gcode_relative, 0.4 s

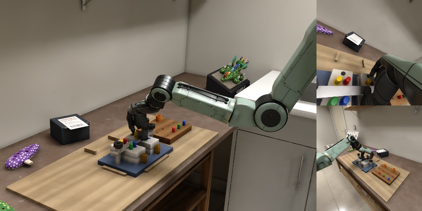R 617 300 876, 8 -1 -100, 98 -20 8, 22, tips 22 27 128, 23 82 130, 8 52 89, -13 48 79. Base. Camera -459 1140 1477, 71 -62 -33, -64 -76 5

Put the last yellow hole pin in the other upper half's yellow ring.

G91 G1 X-0.1 Y-0.6 Z4.2 A0.0 B0.0 C0.0 S20.3
M100 (thumb) 0.6 1.0 1.2
